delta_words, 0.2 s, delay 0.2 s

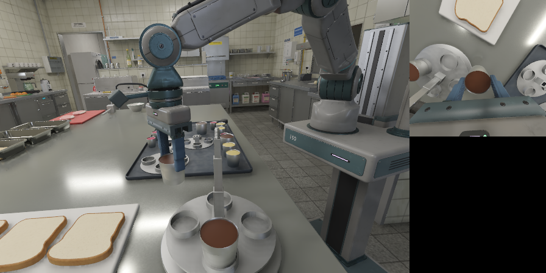R -80 188 390, 0 100 0, -59 0 81, 56. Camera 1170, -2 33 94, 100 5 0

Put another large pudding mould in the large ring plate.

R right 26 down 8 near 83 tipaway 0 close 10
